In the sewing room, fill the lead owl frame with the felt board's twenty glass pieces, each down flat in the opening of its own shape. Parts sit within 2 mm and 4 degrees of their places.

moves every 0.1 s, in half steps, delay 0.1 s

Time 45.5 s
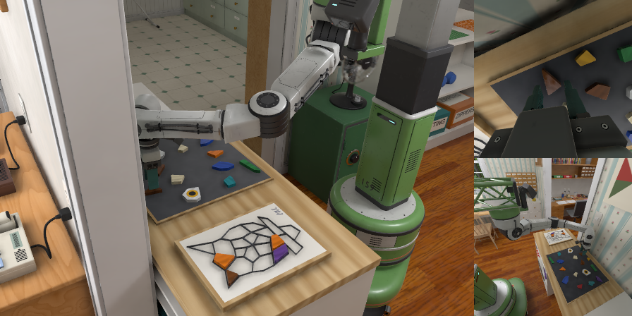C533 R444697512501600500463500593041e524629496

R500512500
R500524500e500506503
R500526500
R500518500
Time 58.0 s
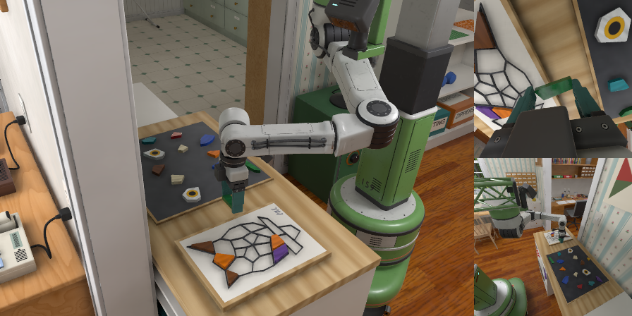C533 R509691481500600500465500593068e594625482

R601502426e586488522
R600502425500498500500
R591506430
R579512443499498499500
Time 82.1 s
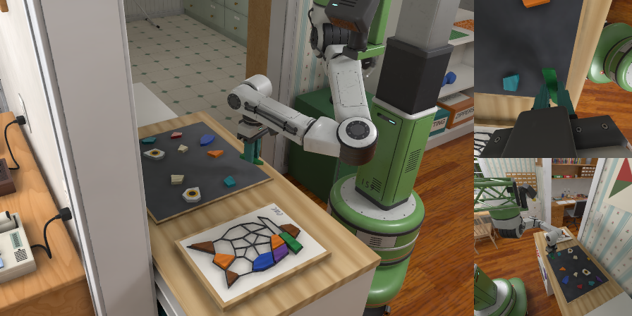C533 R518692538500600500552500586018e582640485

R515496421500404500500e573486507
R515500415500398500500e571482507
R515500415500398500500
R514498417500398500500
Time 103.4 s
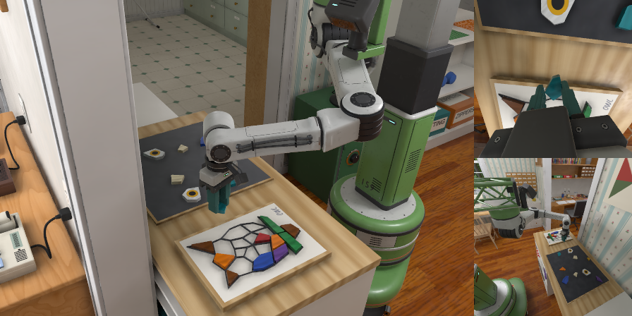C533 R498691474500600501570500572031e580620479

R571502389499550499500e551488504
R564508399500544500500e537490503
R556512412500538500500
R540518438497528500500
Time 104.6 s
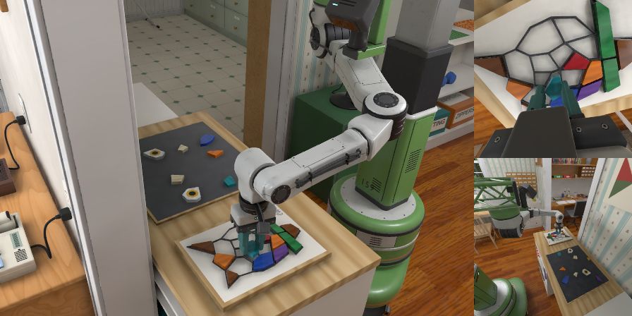C533 R515696447500600500593500538031e589621481

R500516500
R500514500500500500510
R500508500500500500506
R500504500
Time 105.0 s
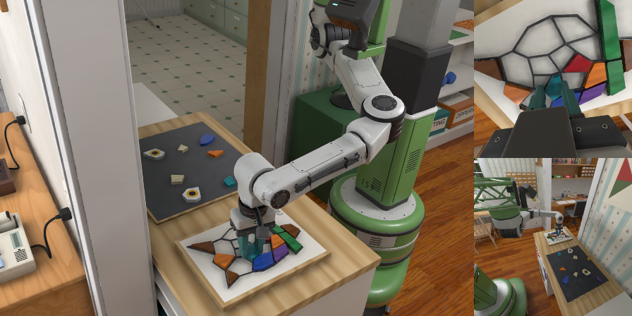C533 R515699447500600500593500538031e589622481

R500500500
hold
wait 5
R500500503
hold
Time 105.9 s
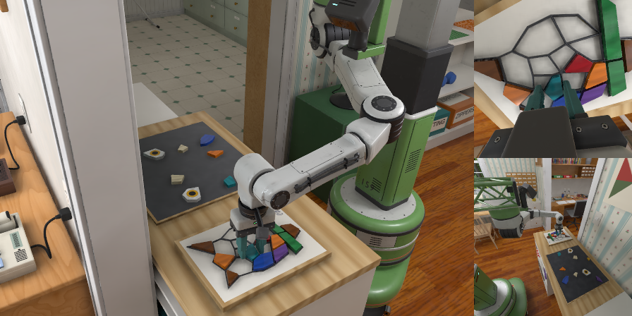C533 R515699447500600500593500538037e589622481

hold
hold
R500486500
R500474503500500500504
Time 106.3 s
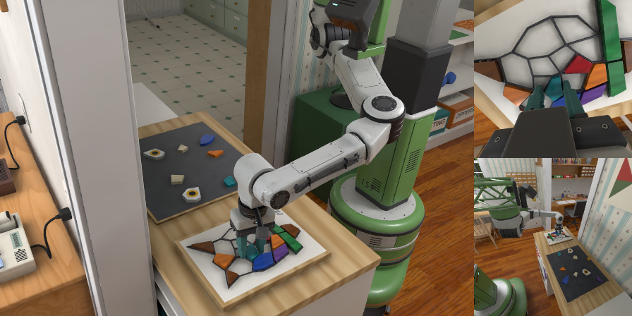C533 R515699448500600500593500538037e589622481

R493468510
R481468524e496480496
R460472548500498500500e483480494
R442482570e469488494
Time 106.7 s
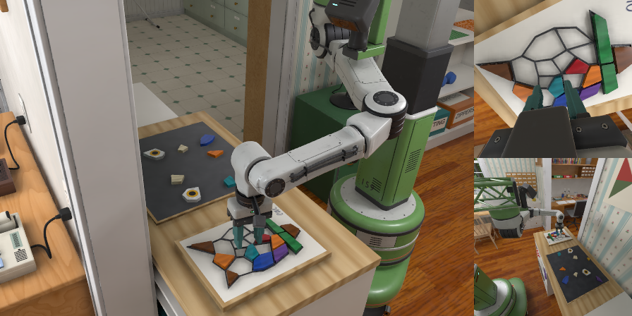C533 R511692453500600499592500538041e588618480

R428490590e452496494
R419496601503498500500e442502495
R415500605501496501500e431508498
R415500605500496500500e422508500
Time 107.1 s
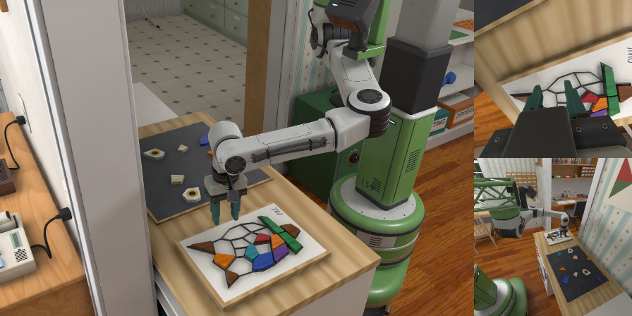C533 R494691473500600500592500540041e576618479

R415498605e415506505
R415498605500498500500e411506509
R415500605500496500500e408506514
R415500605e401506521
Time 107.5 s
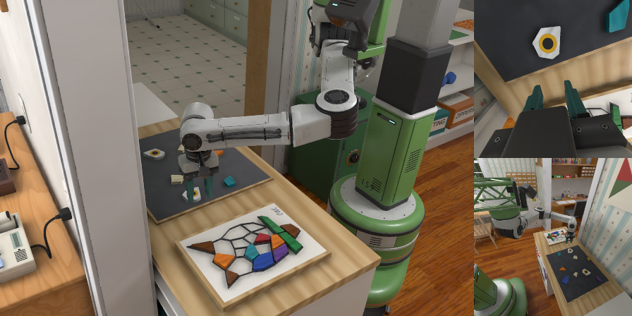C533 R476691496500600500591500542041e556620481

R415498605500498500500e399506528
R415500605501498501500e396508537
R415500605501496501500e398508544
R415498605e399506551
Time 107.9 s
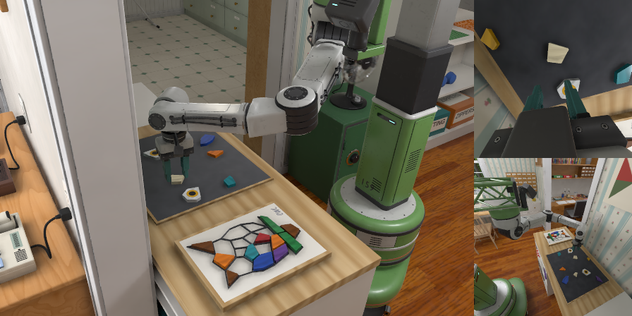C533 R458691518500600500590500544041e534621488

R417498606500498500500e397504561
R415500605500498500500e400502569
R415500605499496501500e403502578
R415500605e406500586
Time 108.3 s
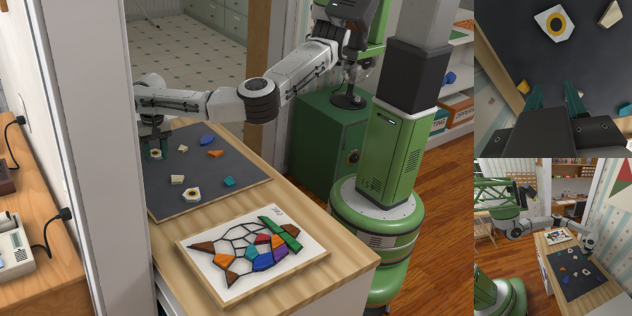C533 R440691540501600500589500546041e512622503

R415500605501498501500e412500594
R417500604501498501500e422502601
R425508595e431504604
R437516581499498501500e446508597
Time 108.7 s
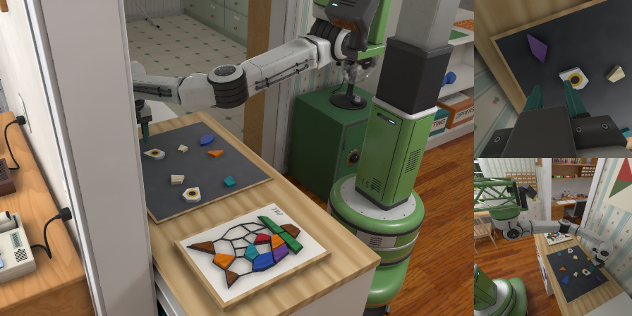C533 R423692562501600500588499547041e495622525

R454524556e462510576
R471526534
R484518513
hold
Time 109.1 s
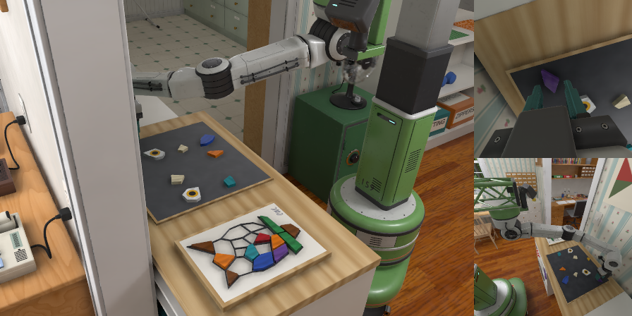C533 R415697571501600500588500548041e489624537

hold
hold
hold
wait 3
R499512499500498500500
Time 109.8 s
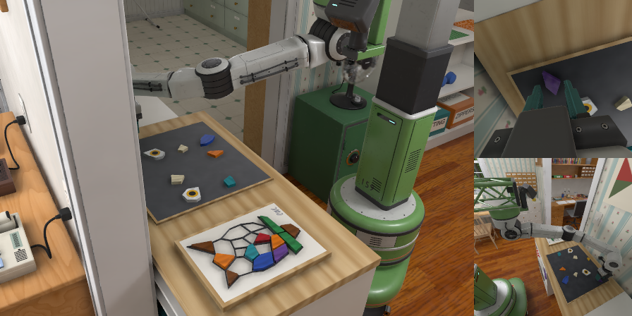C533 R415697571500600500588500548041e489624537

R499526499
R500528500500498500500
R501520499
hold
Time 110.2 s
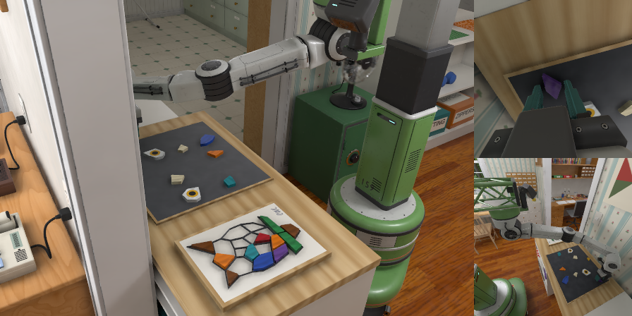C533 R415701570500600500587500549041e489627538

R500502500
R500500500500500500485
hold
hold
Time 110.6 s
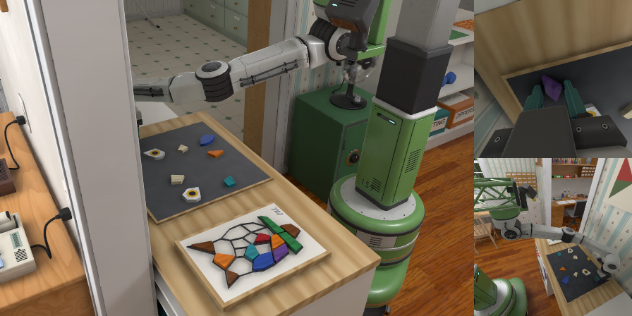C533 R415702570500600500587500549038e489627538

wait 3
R500500500500500500494
hold
hold
R501486501
R503470500500498500500
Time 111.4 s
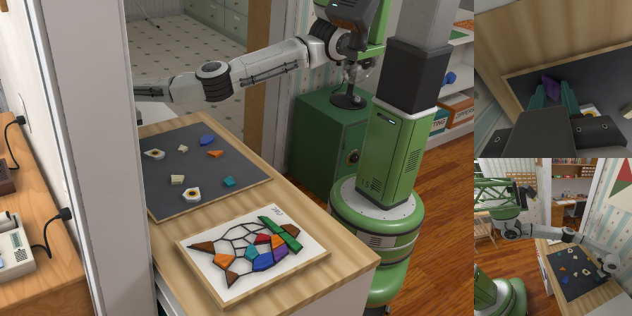C533 R415702570500600500587500549030e489627538

R509456492500490500500
R520454480500478500500
R539462462500458500500e529480432
R557474444501438499500e545488414
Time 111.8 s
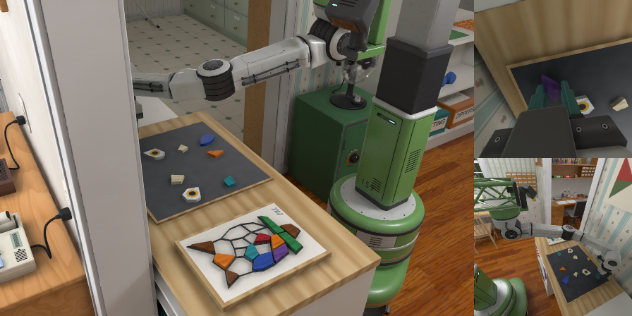C533 R417695568500600500583500556030e491624533

R575486427501422499500e561498402
R583496419501410499500e573508401
R587500415501406499500e583512405
R589500416501404499500e585510415
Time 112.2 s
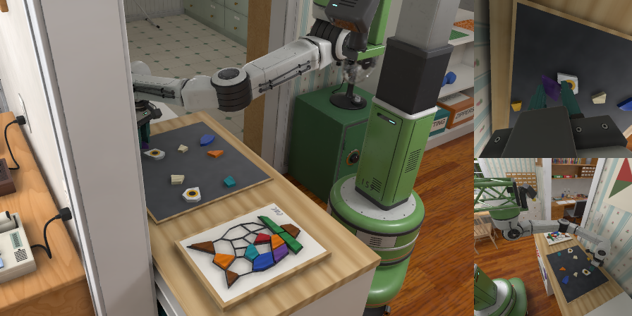C533 R434691552499600500534500594030e508623508

R590500415500404497500
R589500413500404497500
R587500415501404499500
R587502415500406500500e603512445
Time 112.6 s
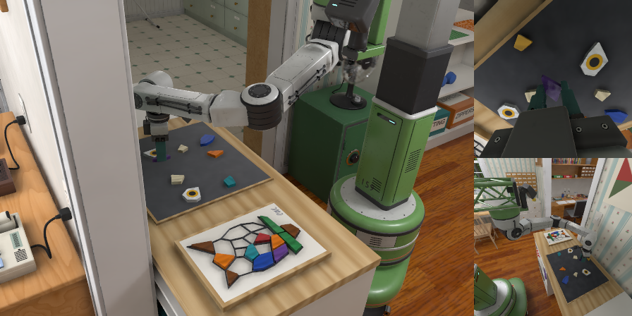C533 R450691536500600500474500597030e522625496

R589500416499406499500e604508452
R589500416500406497500e602512462
R587500415501404499500e606516469
R587500415500404500500e608512476
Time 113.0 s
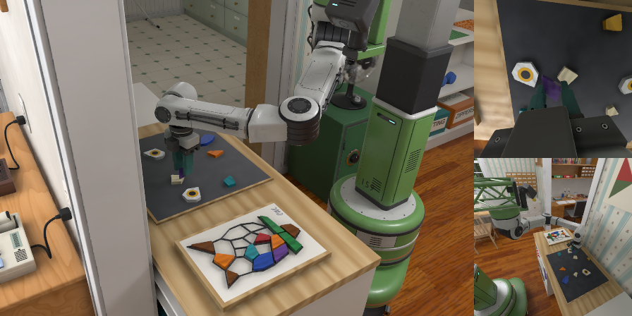C533 R471691516500600500413500550030e551629484

R586500416500406500500
R586500416500406500500
R586500416501406499500e602514499
R587498415500406497500
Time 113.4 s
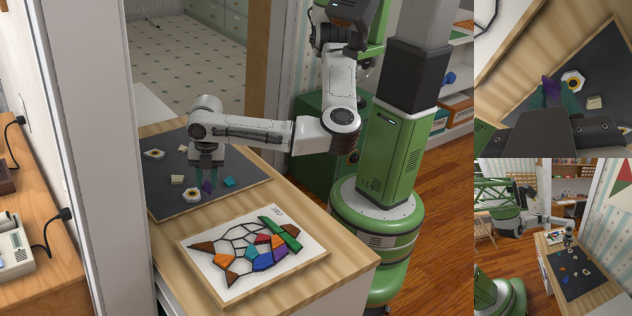C533 R490691498499600500402499482030e574633482

R587500415499406499500
R586502419500406500500e587514515
R579506426500416500500
R566512436500428500500
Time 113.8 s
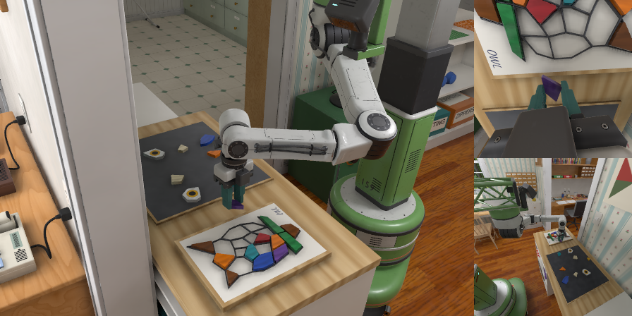C533 R508692480500600500436500423030e592636485

R546520455499448499500
R530520471499468499500
R513514487500486500500
R504504496500496500500
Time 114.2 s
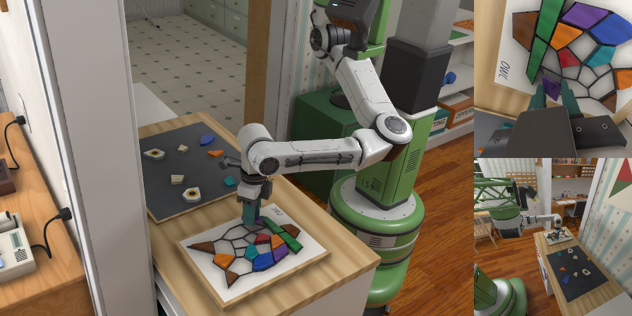C533 R517695472500600500465500406030e598639488

hold
hold
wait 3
R500500503
hold
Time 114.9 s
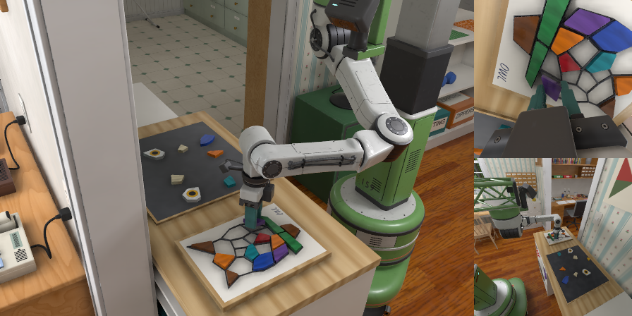C533 R517696471500600500466500406030e598639488

hold
hold
R500506500
R500512500e500500500
R500516500
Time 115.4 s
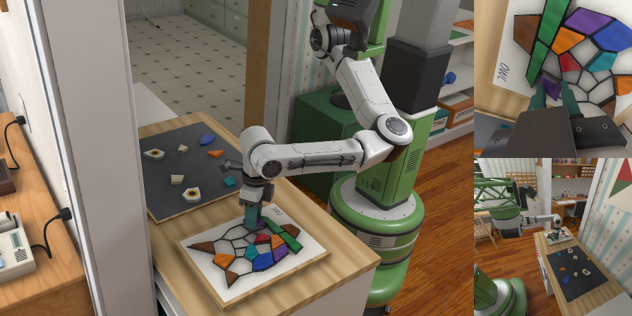C533 R517697472500600500465500406030e598640488

R500514500500500500510
R500508500500498500506
R500502500
R500500500
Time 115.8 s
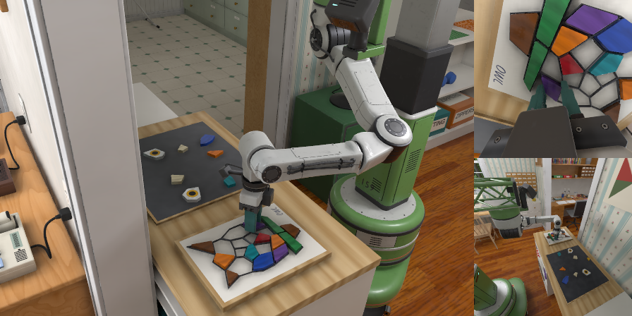C533 R517699472500600500466500406033e598640489

hold
hold
hold
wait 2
R500488500
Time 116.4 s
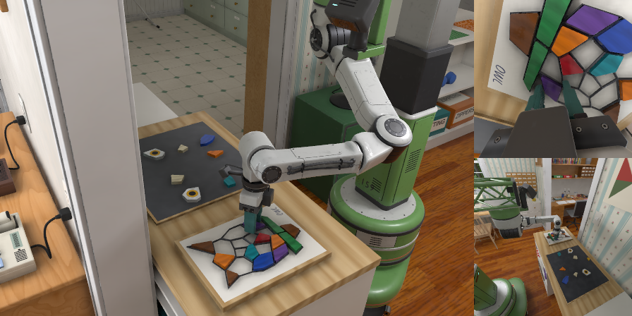C533 R517699472500600500466500406036e598640489

R500476503500502500505
R497468514500512500500
R491468528500524500500
R481472555500546500500e490480490
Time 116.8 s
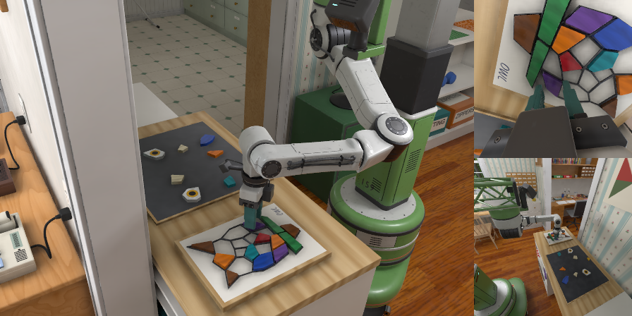C533 R517694474500600500461500408036e598638487

R473482582500568500500e483482488
R469490603500586500500e470486487
R465496616500598500500e456490487
R462498621500602500500e441488485
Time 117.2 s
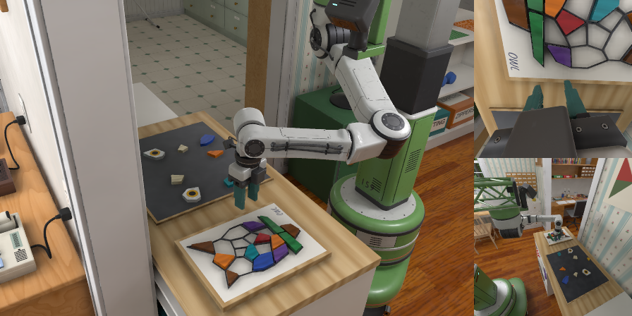C533 R511691492500600500419500441041e592635485

R460500623500602500500e429490485
R460500623501602499500e415492488
R462500624501602499500e403488492
R463500623501602499500
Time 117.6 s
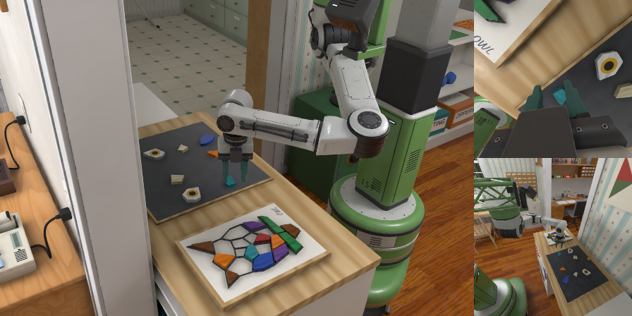C533 R503691514500600499400500503041e579633482

R462500621501602501500
R462500621501602501500e380492517
R463502620500600500500e372488527
R465508610500592500500e381494535
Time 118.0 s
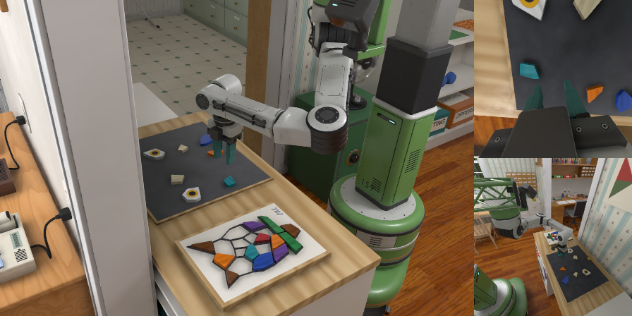C533 R495691540500600500430500571041e555631484

R469516594500580500500e399498537
R478524566501556499500
R488526539500534500500
R496516518501516501500
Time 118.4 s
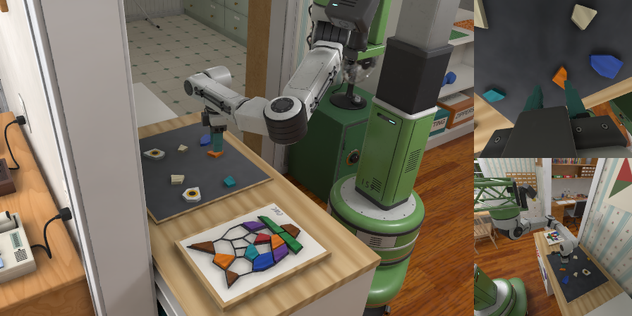C533 R488695561501600499483501599041e532631492

hold
R500500500
hold
R500502500
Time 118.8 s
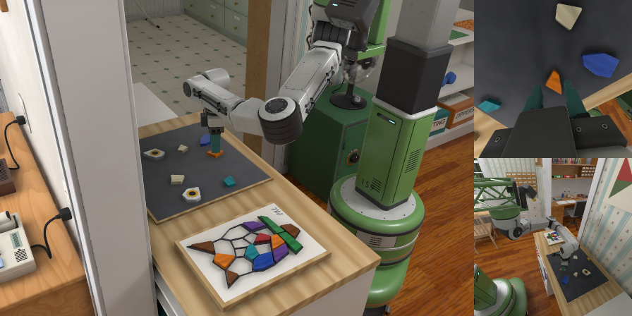C533 R488697563500600500488500599041e531631493

R500514500
R500524500
R500524500
R500518500
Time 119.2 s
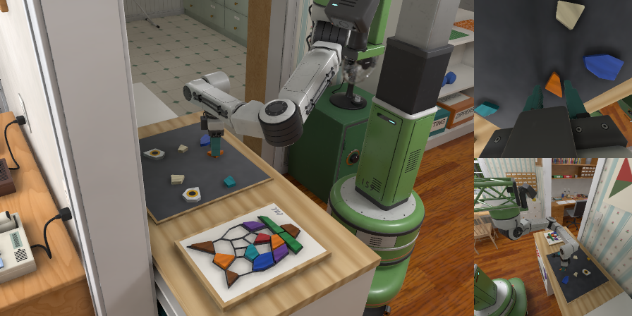C533 R488700563500600500488500599041e532633493

R500510500
hold
hold
R500500500500500500484
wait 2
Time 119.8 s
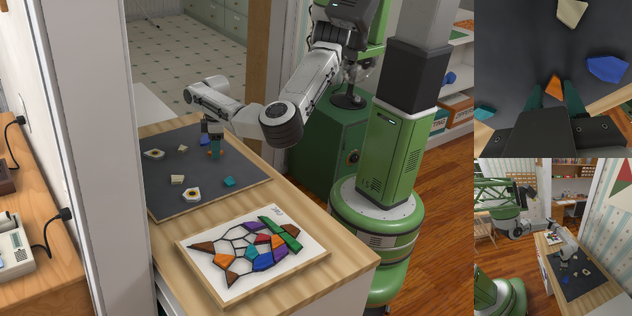C533 R488702563500600500488500599041e532635493

hold
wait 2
R501498501500500500494
hold
hold
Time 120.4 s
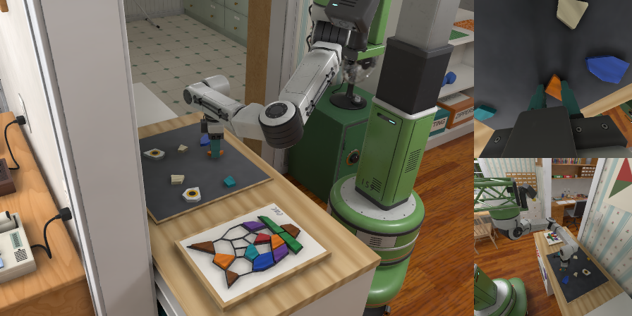C533 R488702563500600500487500599030e532635493

hold
R500486500
R500470497500498500500
R503458489500490500500
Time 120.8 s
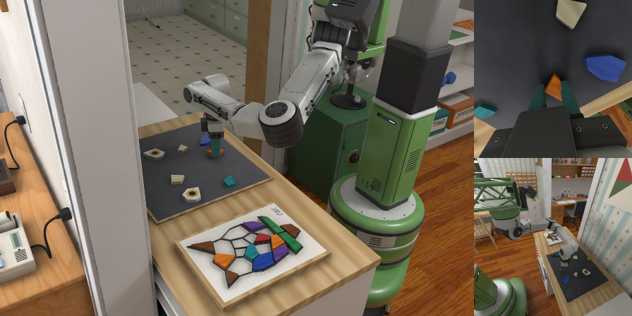C533 R488699563500600500487500599029e532633493

R510456473500478500500e521476482
R520462449500458500500e550480471
R529474427500440500500e580490464
R538488407500424500500e607502463
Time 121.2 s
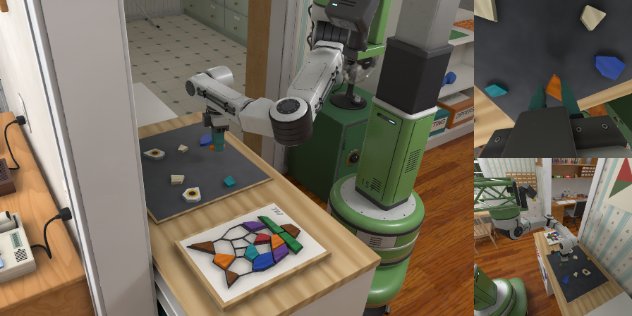C533 R491692555500600500465500594029e538630489

R542496394500414500500e621506469
R544500390500410500500e626508478
R544500390500408500500e622506487
R544500390499408499500
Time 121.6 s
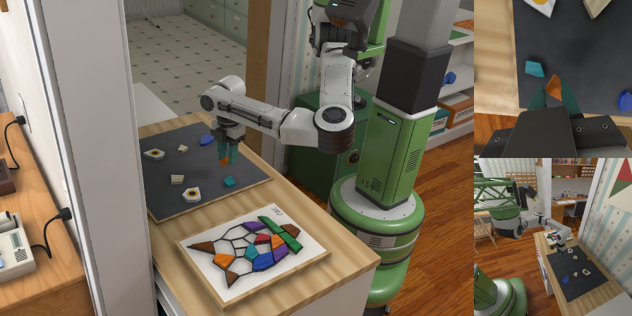C533 R501691530499600500412499547029e569631482

R545498389500410497500
R545498389500410500500
R544500390500408500500e590510515
R544500390500408500500e575504517
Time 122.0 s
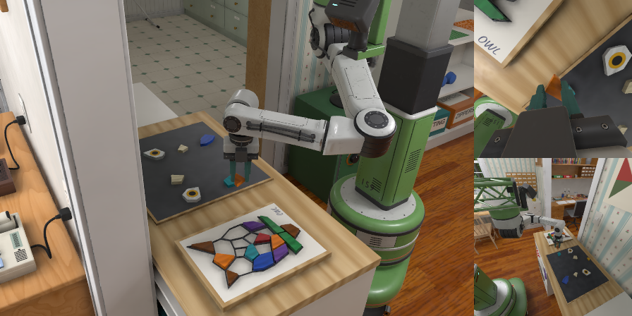C533 R509691509500600500401500490029e586633483

R544500390499410499500e563504516
R544500390497410500500e554508518
R542502392499412499500e544508516
R540506400500418500500e531510515
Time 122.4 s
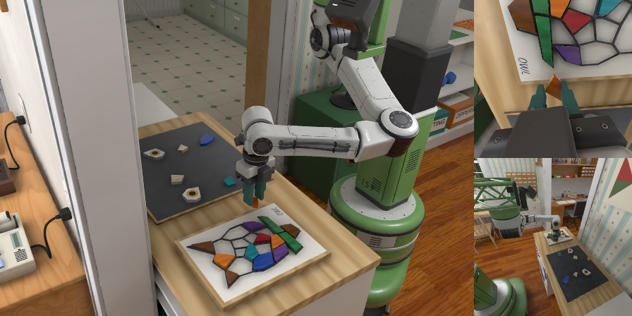C533 R519691485500600500429500430029e600635487

R534512414499430501500e522510512
R523520441497450500500
R515520463499470499500
R506514483500486500500
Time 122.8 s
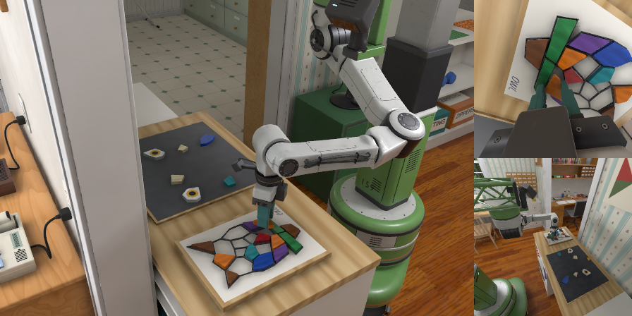C533 R525695470500600500467500406029e605637490

hold
hold
hold
R501506501
R500512503
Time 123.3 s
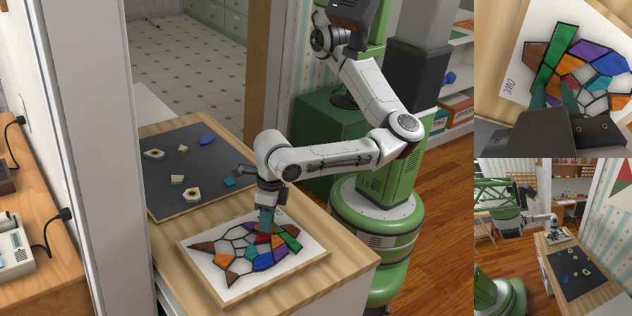C533 R526696468500600500471500404029e605638490

R499512501
R500508500500500500510
R500504500500500500506
hold
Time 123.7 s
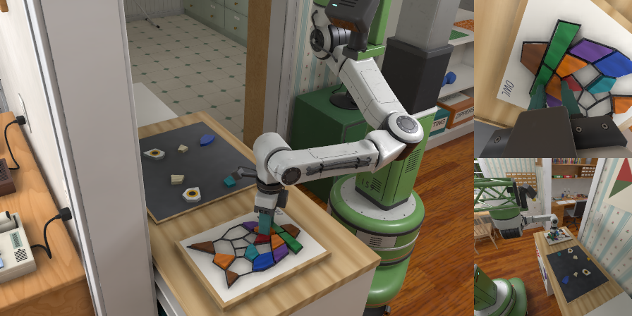C533 R526698468500600500470500404029e605640491

hold
hold
hold
hold
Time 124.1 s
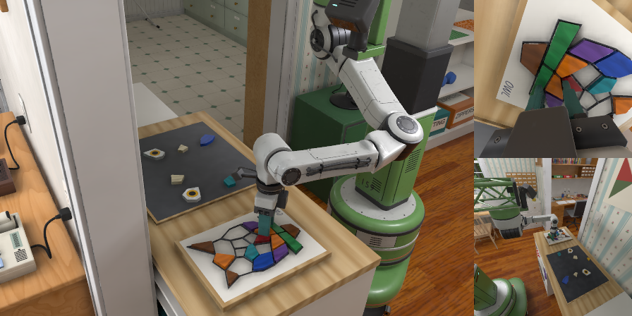C533 R526698468500600500470500404035e605640491

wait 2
R500488500
R500476503500502500515
R496470513500506500500
R488472528500512500500
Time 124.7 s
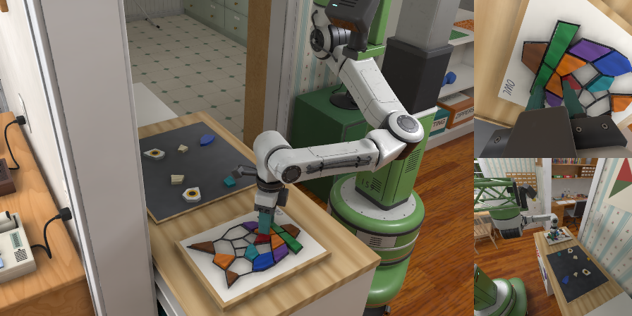C533 R526695469500600500469500405035e605638490

R478478555500522500500e490488493
R468486582500534500500e483492491
R460494603500542500500e470500490
R455498617500548500500e456504487
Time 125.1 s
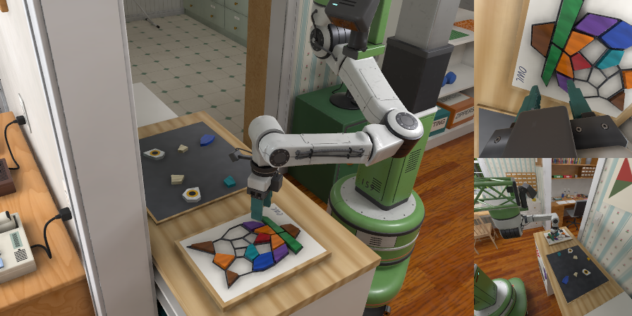C533 R520691482500600500452500412050e601637488

R453498621500550500500
R452498622500550500500
R452500622500550500500e418510488
R453500624501552499500e405506489
